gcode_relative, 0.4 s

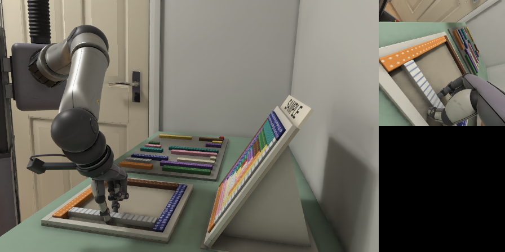R 139 -622 19, 9 -16 -98, 63 77 -7, 11, tips 13 22 105, 13 54 105, 6 38 53, -8 36 47. Base. Camera 18 -1165 302, 46 87 -19, 89 -46 3

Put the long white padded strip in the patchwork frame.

G91 G1 X-12.0 Y-13.8 Z3.2 A-4.3 B3.1 C0.0 S19.4
M100 (thumb) -0.4 -3.7 0.1
M100 (index) 0.0 4.5 -0.1
M100 (middle) 0.0 -2.1 6.4
M100 (ring) 0.0 -2.4 6.8
